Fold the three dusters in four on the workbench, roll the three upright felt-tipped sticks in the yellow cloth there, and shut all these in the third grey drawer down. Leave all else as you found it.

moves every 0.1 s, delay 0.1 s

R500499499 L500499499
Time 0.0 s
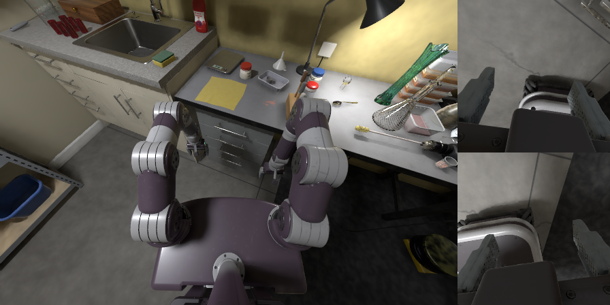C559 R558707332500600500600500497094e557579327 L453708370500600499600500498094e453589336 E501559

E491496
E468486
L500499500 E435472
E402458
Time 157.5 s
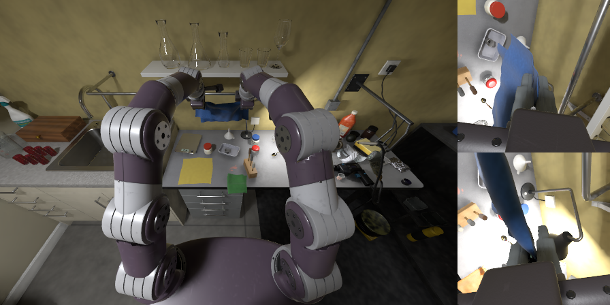C548 R518595407500577564500436577013e531548303 L470595407500576564500436576007e455545302 E500548

B494431500
B495433500
B495435499
B495437499
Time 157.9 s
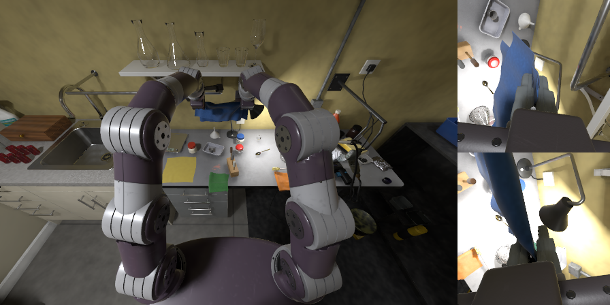C548 R518595407500577564500436577013e531548303 L470595407500576565500435576007e455545302 E500548

B496439500
B496444500
B496447500
B496451500
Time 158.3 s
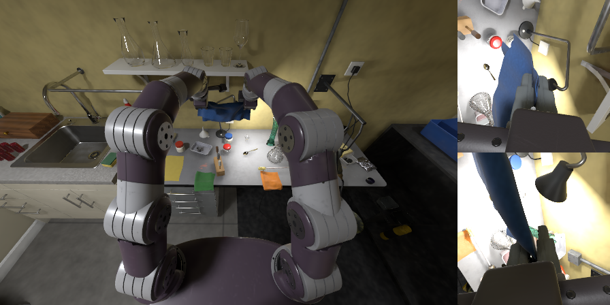C548 R523595407500577564500436577013e537548302 L474595407500577564500436577007e461546302 E500548

B497457500
B497462500
B497466500
B497470500
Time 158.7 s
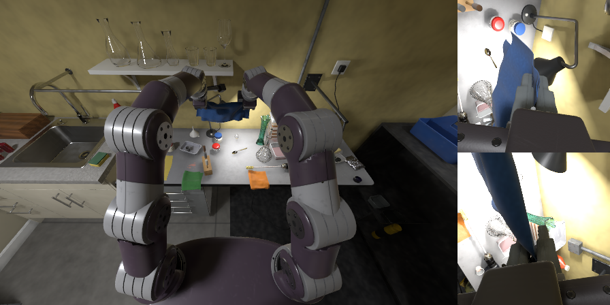C548 R522595407500577564500436577012e538548303 L473595407500576564500436576007e462546302 E500548

B498474500
B499479500
B499484500
B499489500
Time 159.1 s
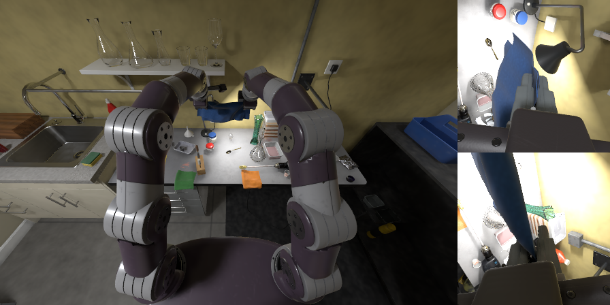C548 R522595407500577564501436577012e538548302 L473595407500576565500435576007e462546302 E500548

hold
hold
hold
hold
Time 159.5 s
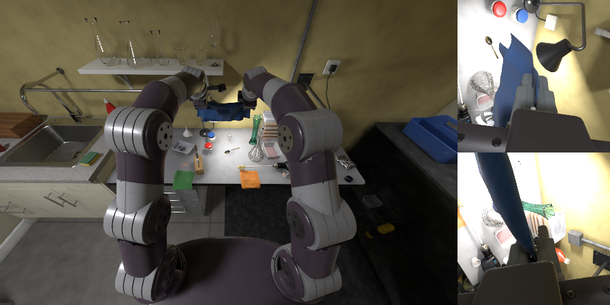C548 R522595407500577564500436577012e540548302 L473595407500576564500436576007e464546302 E500548

hold
R504501498500500500497
hold
R501501499500500500497
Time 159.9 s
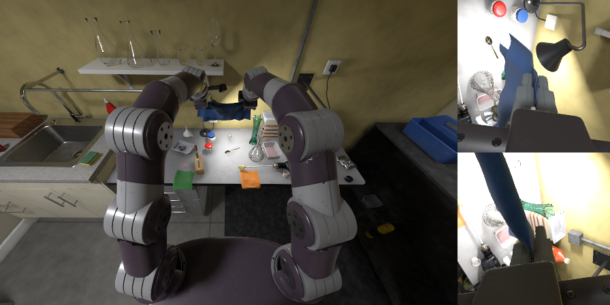C548 R522595407500577564500436577007e540548302 L474595407500576565500435576007e464546302 E500548

hold
hold
hold
hold
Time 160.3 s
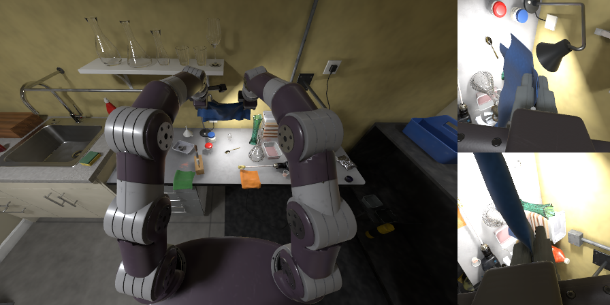C548 R522595407501577564500436577006e540548302 L474595407500576564500436576007e464546302 E500548

hold
hold
hold
hold
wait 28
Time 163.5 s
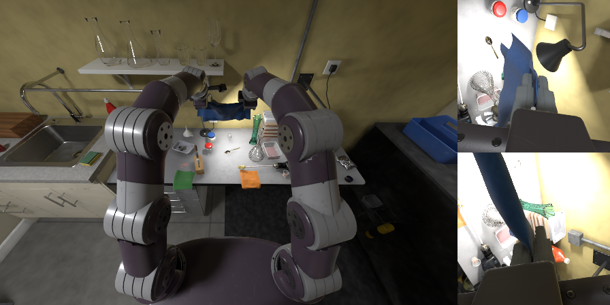C548 R522595407500577564500436577006e540548302 L474595407500576564500436576007e464546302 E500548

hold
hold
hold
hold
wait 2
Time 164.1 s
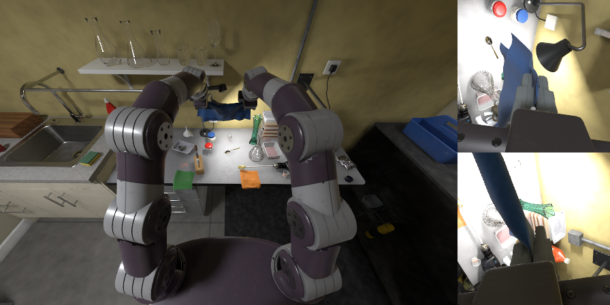C548 R522595407500577564500436577006e540548302 L474595407500576565500435576007e464546302 E500548

hold
hold
hold
hold
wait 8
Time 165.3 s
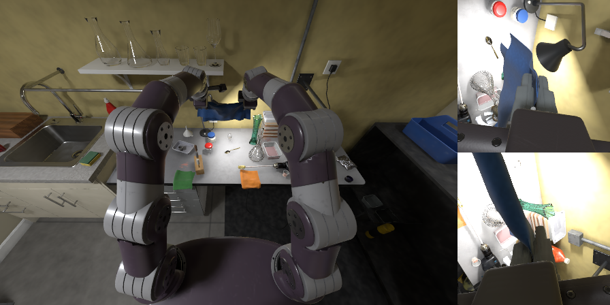C548 R522595407500577564500436577006e540548302 L474595407500576564500436576007e464546302 E500548

hold
hold
hold
hold
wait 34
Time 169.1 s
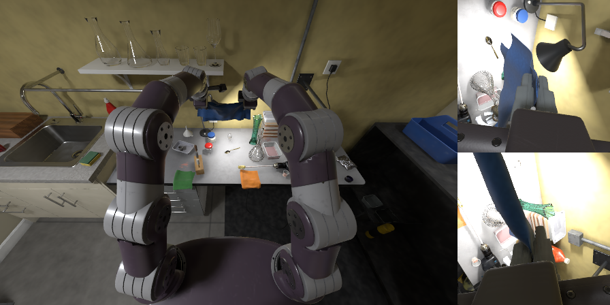C548 R522595407500577564500436577006e540548302 L474595407500576565500435576007e464546302 E500548

hold
hold
hold
hold
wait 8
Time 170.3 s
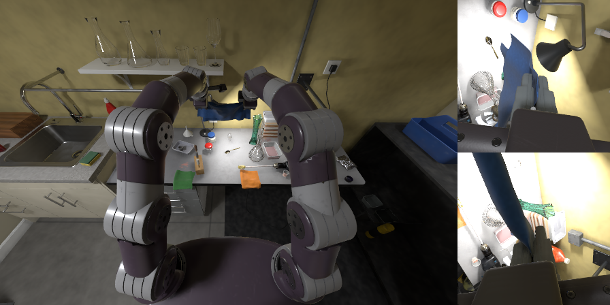C548 R522595407500577564500436577007e540548302 L474595407500576565500435576007e464546302 E500548

hold
hold
hold
hold
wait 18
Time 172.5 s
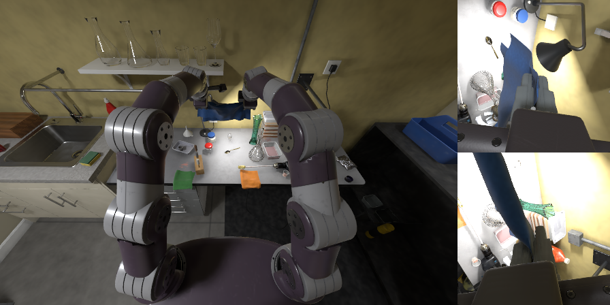C548 R522595407500577564500436577007e540548302 L474595407500576565500435576007e464546302 E500548

hold
hold
hold
hold
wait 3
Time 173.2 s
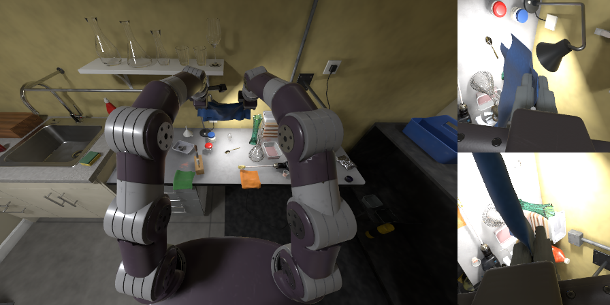C548 R522595407500577564500436577007e540548302 L474595407500576565500435576007e464546302 E500548

hold
hold
hold
hold
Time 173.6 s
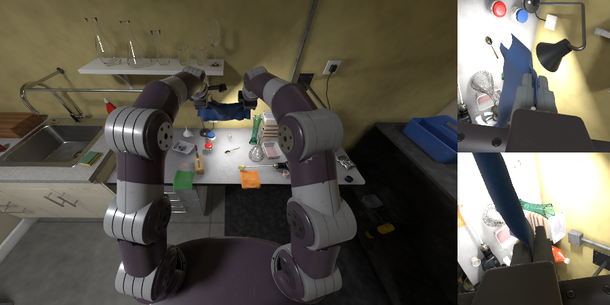C548 R522595407500577564500436577007e540548302 L474595407500576565500435576007e464546302 E500548

hold
hold
hold
hold
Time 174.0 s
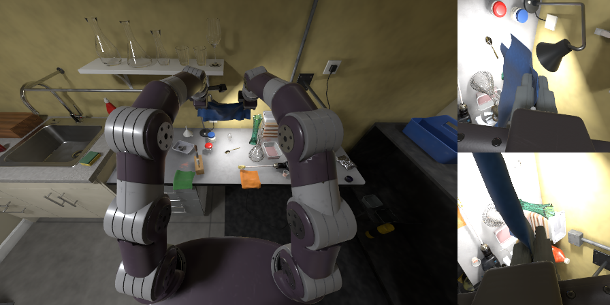C548 R522595407500577564500436577007e540548302 L474595407500576564500436576007e464546302 E500548

hold
hold
hold
hold
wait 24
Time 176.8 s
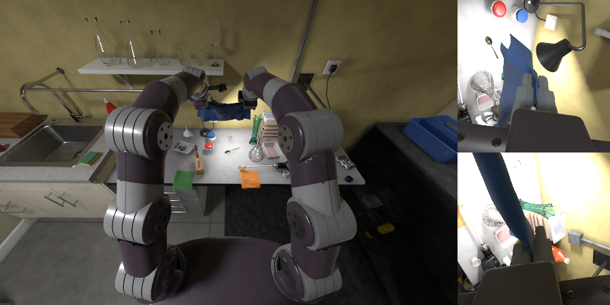C548 R522595407500577564500436577007e540548302 L474595407500576564500436576007e464546302 E500548

hold
hold
hold
hold
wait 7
